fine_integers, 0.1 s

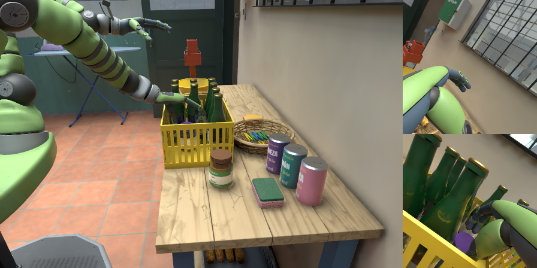R 659 141 104, 33 4 -94, 93 13 33, 79, tips 15 -6 144, 23 88 144, 6 87 144. L 582 324 397, 85 -38 -35, -46 -88 -15, 118, tips 15 27 141, 23 -110 144, 6 -110 144. Camera 668 -722 485, 5 90 -44, 100 -7 -2
65854,14088,10361,19049,21751,3659,7853,1535,-599,14372,2350,8771,14395,568,8738,14385,58150,32443,39696,23624,-7102,16966,11810,1510,2746,14094,2316,-11017,14383,611,-11025,14371

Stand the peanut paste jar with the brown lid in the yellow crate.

65851,14162,15456,19048,21755,3660,7844,1547,-622,14355,2345,8774,14394,563,8724,14389,58144,32431,39707,23625,-7114,16980,11810,1510,2746,14094,2316,-11017,14383,611,-11025,14371
